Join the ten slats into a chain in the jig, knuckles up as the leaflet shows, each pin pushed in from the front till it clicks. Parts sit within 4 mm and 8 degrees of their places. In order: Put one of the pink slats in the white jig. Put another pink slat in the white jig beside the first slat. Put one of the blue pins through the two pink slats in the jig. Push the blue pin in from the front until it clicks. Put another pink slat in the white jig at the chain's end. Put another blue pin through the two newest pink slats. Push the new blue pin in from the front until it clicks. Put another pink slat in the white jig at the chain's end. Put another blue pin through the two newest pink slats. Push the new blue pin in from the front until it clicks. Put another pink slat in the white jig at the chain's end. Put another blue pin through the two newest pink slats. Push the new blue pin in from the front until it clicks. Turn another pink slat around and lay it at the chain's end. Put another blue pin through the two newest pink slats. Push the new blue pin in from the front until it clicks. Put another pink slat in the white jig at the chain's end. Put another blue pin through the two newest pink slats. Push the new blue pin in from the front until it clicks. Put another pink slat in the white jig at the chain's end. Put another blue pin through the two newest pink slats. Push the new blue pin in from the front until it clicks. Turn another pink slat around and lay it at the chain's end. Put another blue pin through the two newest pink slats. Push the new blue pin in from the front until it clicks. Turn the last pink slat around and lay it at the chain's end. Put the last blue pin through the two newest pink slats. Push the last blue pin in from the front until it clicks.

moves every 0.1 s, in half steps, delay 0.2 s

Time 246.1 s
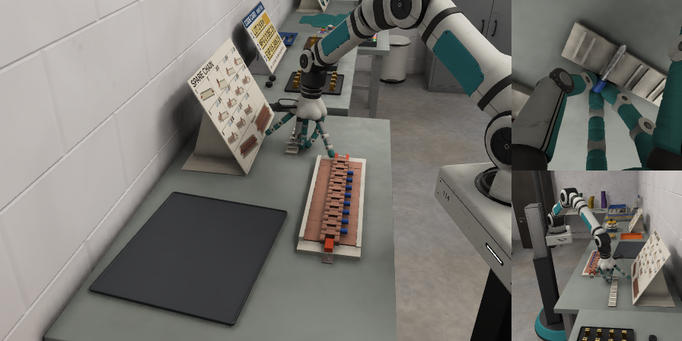C529 R533671589491599495561510579007t500487647i610464631m507510648r494507648l389464631e582555517

Rl502500501
Rl501500500
R500490498
R500474498l500501500
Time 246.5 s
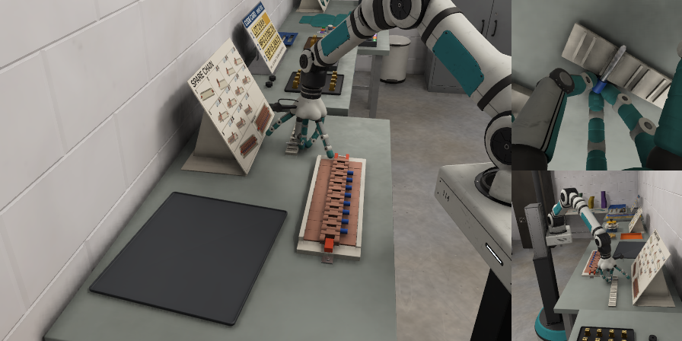C529 R533671589491599495561510579008t500487647i608465633m507510648r494508647l392465634e582555517

R503460497
R508454492
R524460479500500498500
R542474463
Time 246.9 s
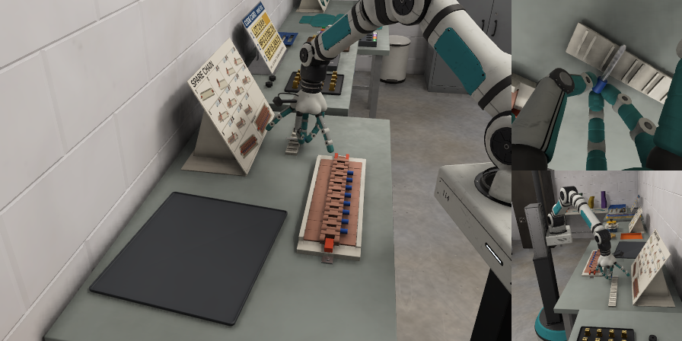C529 R534666589490599495560510579008t500487647i607465633m507510648r494508647l393466633e583552516

R564488444503500497500
R583496426503500497500
R594498415503500497500
R599498412503500495500
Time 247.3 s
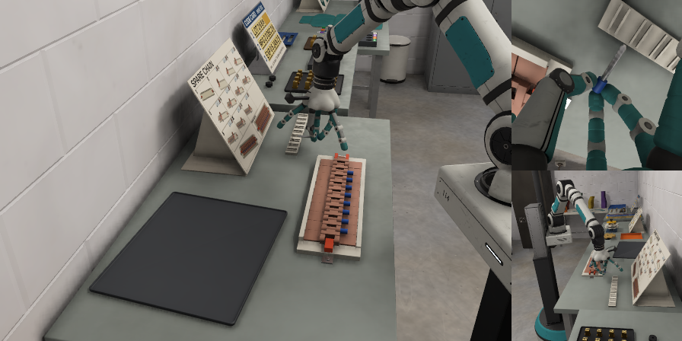C529 R544661580492600497561507579008t500487647i607465633m507510648r494508647l393466634e587542510

R597498411503500495500
R594500415501500494500r501500499
R581504424501500494500
R561512437
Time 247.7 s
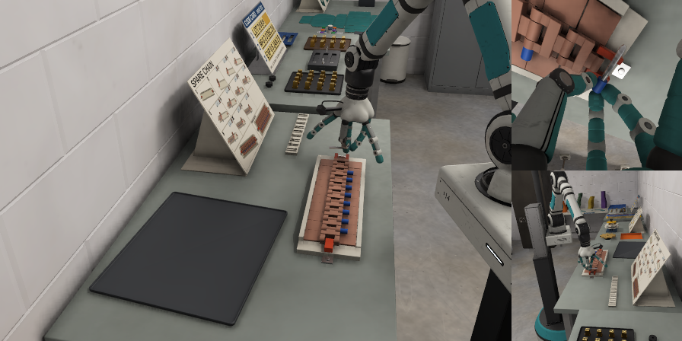C529 R564661561495600500561504579008t500487647i607465633m507510648r494508647l393466634e597528497

R538518456501502496500
R517524475
R503522486
R498516491
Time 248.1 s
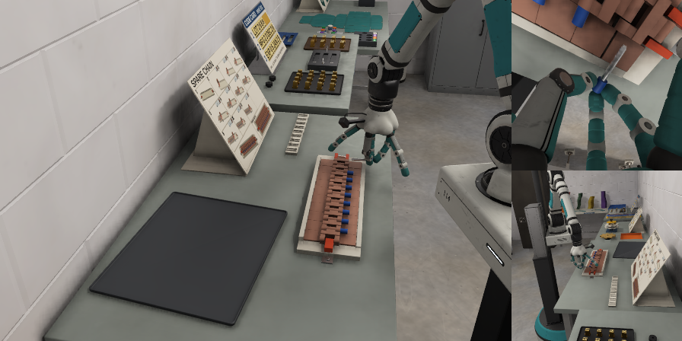C529 R576664550497600501562501579008t500487647i607465633m507510648r493508647l393466634e603523490

R497508495
hold
hold
hold
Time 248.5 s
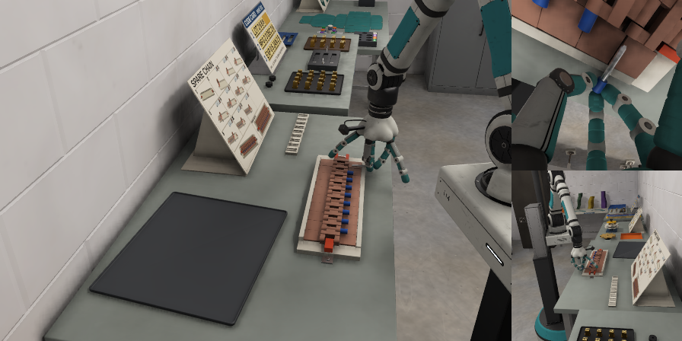C529 R576668548498600501562501579008t500487647i607465633m507510648r493508647l393466634e602524491

R498498501500498500500
R496498501500496500500
R494500500500496500500
R492500500
R492498500
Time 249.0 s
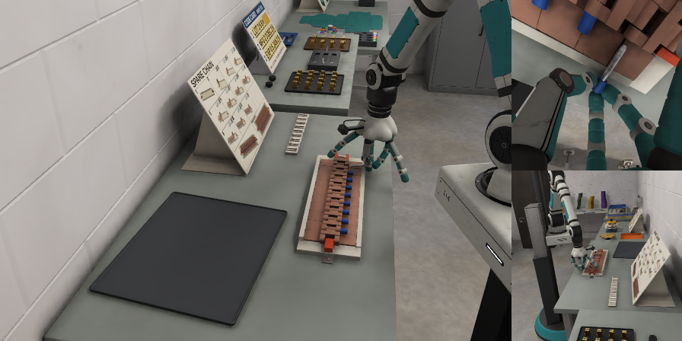C529 R575668549498600500560501580008t500487647i607465633m507510648r493508647l393466634e601524492

R494498500
R494500500
R494500500
hold
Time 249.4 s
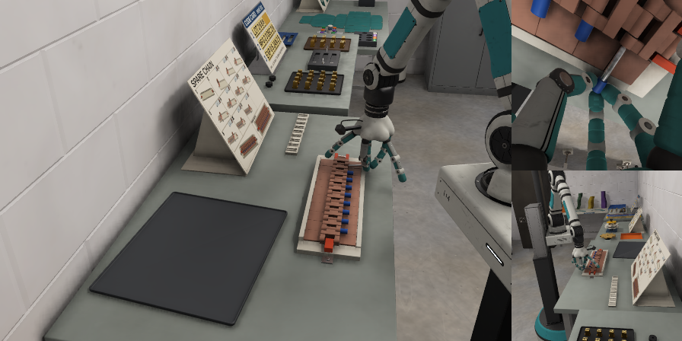C529 R573668549498600500560501580008t500487647i607465633m507510648r493508647l393466634e601524492

hold
hold
R492498500t500505498i499500501m498495498l501500501
R481496501i498501502r502499500l502500502
R477498500l503500502
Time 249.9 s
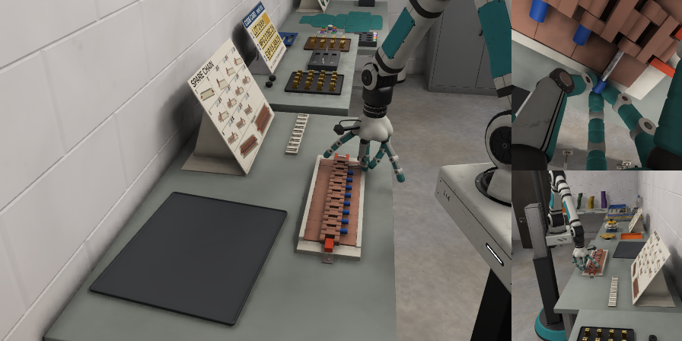C529 R572668549498600500560501580008t500487647i607465634m507510648r493508647l393466634e600525492

R477500500i498501502m497494497
R481498501501500502500
R484498504t500503499m499495498
Rt500501499m500498499r501499499
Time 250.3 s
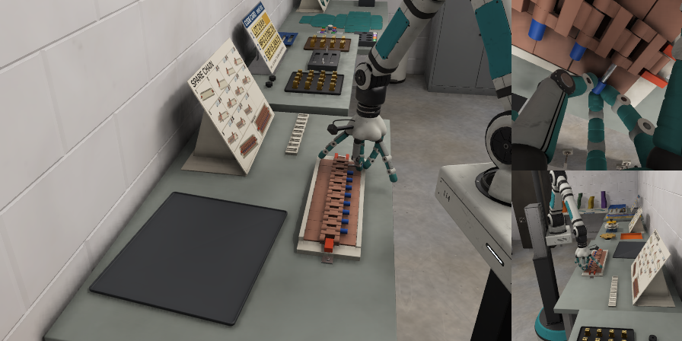C529 R568668549498600500560501580008t500488647i605466635m506511648r492509648l396466636e598525493

R494498500500500500500t500499500i501500499m501500500r501500500l499500500
Rm501500500r501500500
Rt500499500m501500500r501501499
Rt500499500m501501500r501501499
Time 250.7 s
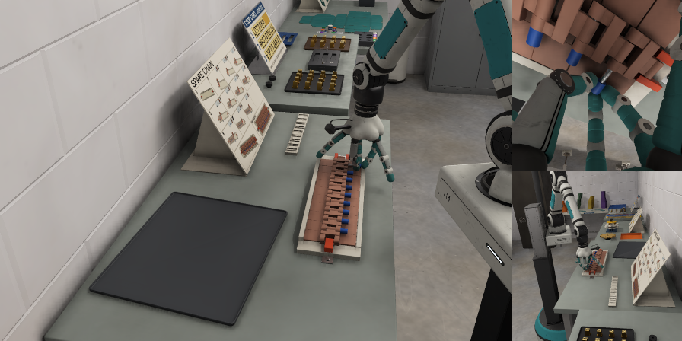C529 R567667550498600501560501580011t500487647i605466636m506512648r491510649l395466636e598526493

Rt500497500m503502500r500502499
R500500500t500494500i502499498m505505499r498506498l498499498
Rt500496499i505498496m506504498l495498496
Ri505498496m503502499r500505498l494498495
R502498499500496500500i504498496m501500500r500501500l495499496
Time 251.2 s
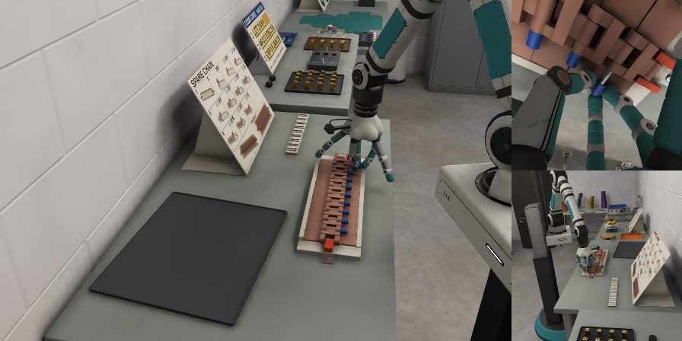C529 R567668550498600501560501580017t500484647i606466635m509514648r489513648l395466636e598526493

R516498496500482498500i503499498m499499500r501499500l497499497
R529498493499464496500
R528498503499454496500m499499500
R521498516500454498500r500499500l498499498
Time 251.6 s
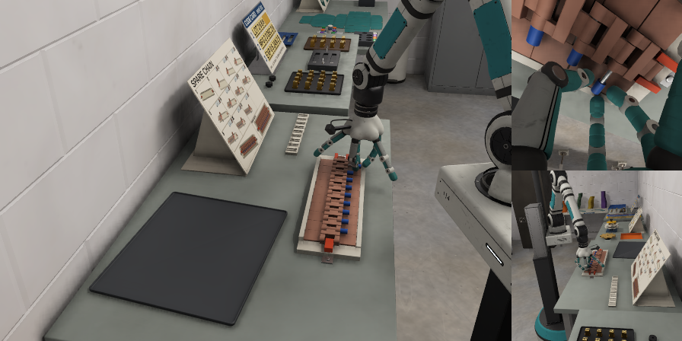C529 R569668550498600500552500585022t500482646i612464630m511516647r489516647l389464631e599525492

R512498519500464500500l497499497
R502498515500476500500
R489500510l499500499
R478500507l498500498
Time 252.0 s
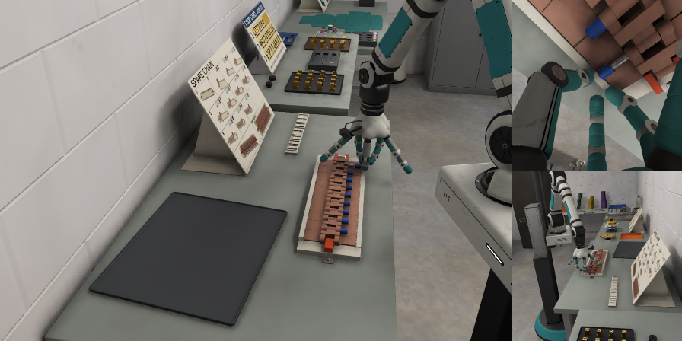C529 R572667552499600500527500596021t500482646i613463629m511515647r489515646l388463630e599526494

R472498505
R472498505
R474498506
R478498505
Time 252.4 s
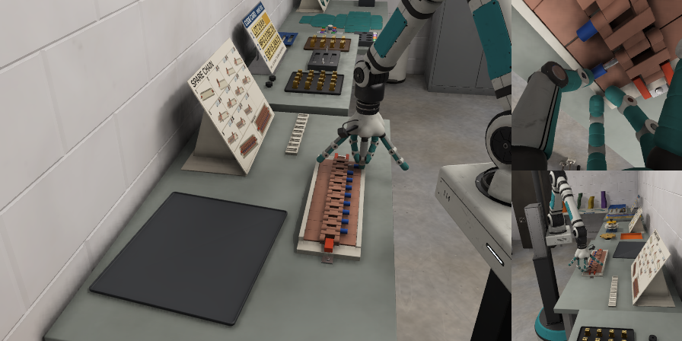C529 R569668554500600499522501598020t500482646i613463629m511515647r489515646l389464631e598527495

Rt500501501
hold
R502498499
R511498499
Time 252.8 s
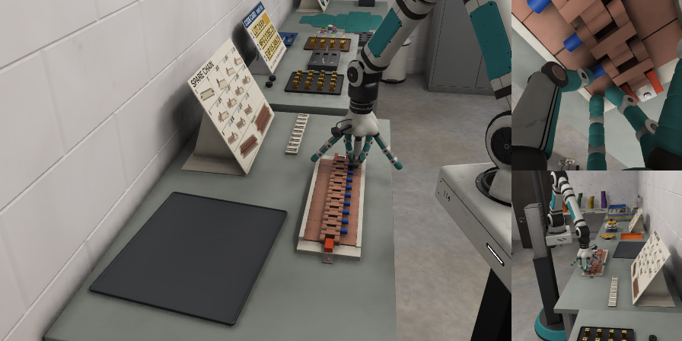C529 R566667554500600500522500598020t500482646i613463629m511515647r489515646l389464631e596528496

R513492497
R511488497
Rt500499499
R502496499
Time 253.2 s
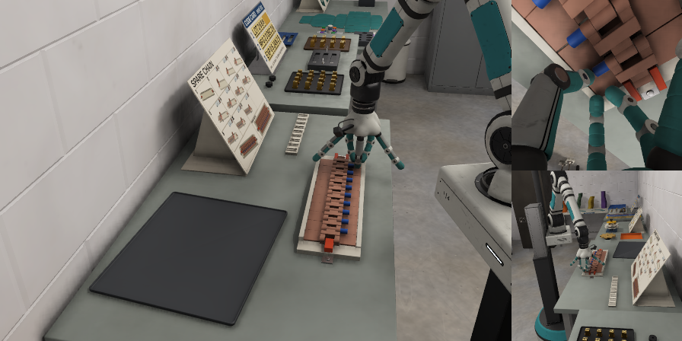C529 R567667554500600500522500598020t500483647i613463629m511515647r489515646l389464631e597527495

R500498498
hold
R500496498
R504484499
R510468501t500498500m501502500r499502500
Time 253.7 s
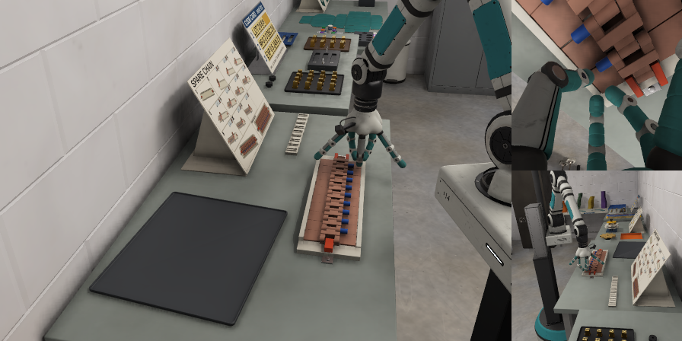C529 R568666554500600500522500597020t500482646i613463629m511515647r489515646l389464631e598526494

R526444503t500494500m504505500r497505500
R540424506t500491500m505507500r495507500
R548414506t500490500m507509500r493509500
R548418506t500489500m507509500r493509500
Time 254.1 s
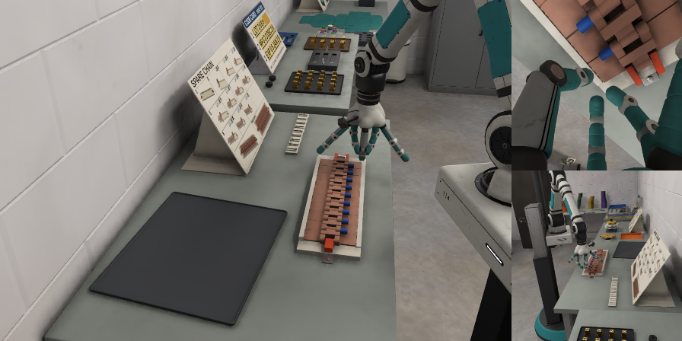C529 R571659555500600500523500597024t500479646i613463629m512516647r488516646l389464631e601523490

R538438504t500489500m507510500r493510500
R524460502m505507500
R510480501
hold
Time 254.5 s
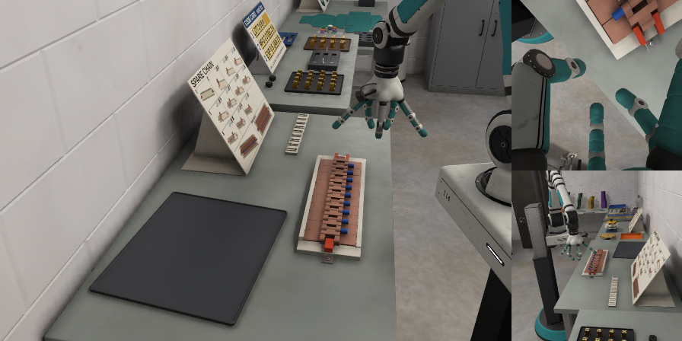C529 R580643556499600500522500597051t500466646i613463629m519527647r481527646l389464631e608518480

R500500500
hold
hold
hold
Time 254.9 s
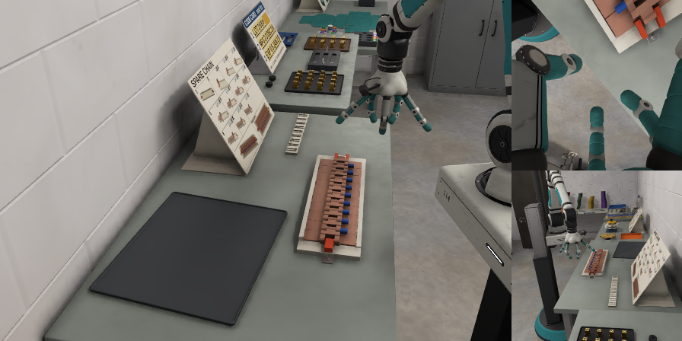C529 R581641556500600500522500597060t500462646i613463629m522531647r478531646l389464631e609517479

hold
hold
hold
hold
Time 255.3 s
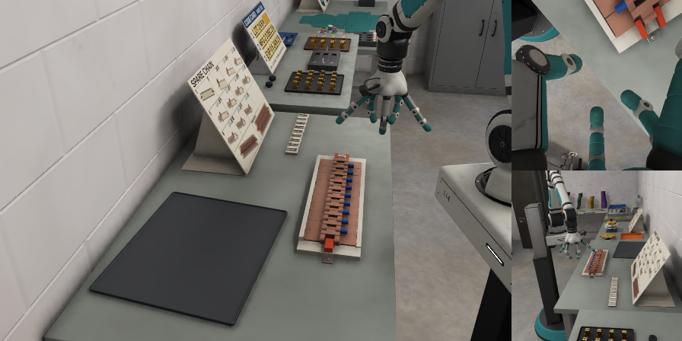C529 R582641556500600500522500597060t500462646i613463629m522531647r478531646l389464631e609517479

hold
hold
hold
hold
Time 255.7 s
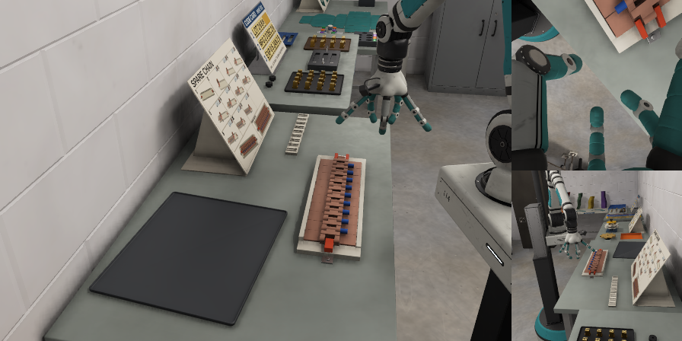C529 R581641556500600500522500597060t500462646i613463629m522531647r478531646l389464631e609517479

done
